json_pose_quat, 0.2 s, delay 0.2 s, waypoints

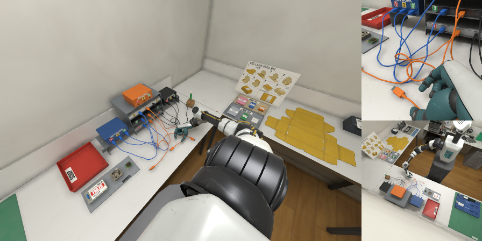R 343 -405 51, -16 61 -77, 97 25 0, 18, tips 15 24 125, 15 70 125, 7 43 74, -10 40 66, -22 39 59. Base. Head -50 48. Camera 41 -66 748, 43 -51 -75, -77 -64 0
{"arm": {"position": [0.343, -0.405, 0.051], "rotation": [0.266, -0.578, -0.743, -0.207], "gripper": 0.018, "thumb": [0.015, 0.024, 0.125], "index": [0.015, 0.070, 0.125], "middle": [0.007, 0.043, 0.074], "ring": [-0.010, 0.040, 0.066], "little": [-0.022, 0.039, 0.059]}, "base": [0.000, 0.000, 0.000], "head": [-0.871, 0.838]}

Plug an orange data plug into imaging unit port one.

{"arm": {"position": [0.344, -0.403, 0.049], "rotation": [0.258, -0.590, -0.736, -0.210], "gripper": 0.017, "middle": [0.007, 0.043, 0.073], "little": [-0.021, 0.039, 0.058]}, "base": [0.000, 0.000, 0.001], "head": [-0.868, 0.839]}
